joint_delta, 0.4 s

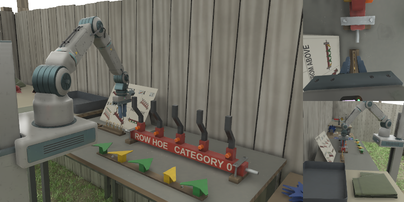R joints -26 52 -10 93 11 36 98, 589 174 124, 2 -3 -100, -100 -5 -2, 21. Torso joints 609. Base. Camera -465 -929 552, 75 63 -22, 65 -76 2

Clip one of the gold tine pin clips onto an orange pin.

R502524509489525498521500
